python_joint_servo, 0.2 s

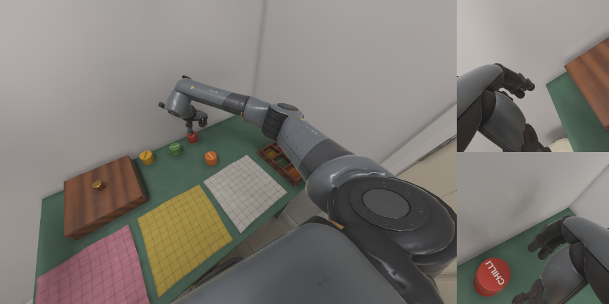R joints 69 36 -56 65 -144 91 -85, 703 -146 901, 9 6 -99, 56 -83 0, 64, tips 16 6 123, 27 86 125, 6 87 125, -13 40 67. L joints -11 57 35 138 57 -99 34, 420 438 1059, 0 -1 -100, -96 -26 0, 96, tips 17 13 122, 29 -106 123, 6 -107 125, -18 -107 121. Torso joints 626. Base. Head -26 49. Camera 121 -34 1378, 59 -29 -75, -44 -90 0
right.servo_j([1.198, 0.621, -0.975, 1.131, -2.516, 1.580, -1.475])
right.gripper.move(0.064)
right.move_thumb(0.016, 0.006, 0.123)
right.move_index(0.027, 0.086, 0.125)
right.move_middle(0.006, 0.087, 0.125)
right.move_ring(-0.013, 0.040, 0.067)
left.servo_j([-0.189, 0.996, 0.619, 2.409, 1.003, -1.724, 0.590])
left.gripper.move(0.096)
left.move_thumb(0.017, 0.013, 0.122)
left.move_index(0.029, -0.106, 0.123)
left.move_middle(0.006, -0.107, 0.125)
left.move_ring(-0.018, -0.107, 0.121)
torso.move(0.626)
base.move(0.000, 0.000, 0.000)
head.move(-0.451, 0.851)

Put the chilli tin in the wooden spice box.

right.servo_j([1.263, 0.524, -1.034, 0.964, -2.499, 1.519, -1.456])
right.move_index(0.028, 0.087, 0.125)
right.move_ring(-0.013, 0.041, 0.066)
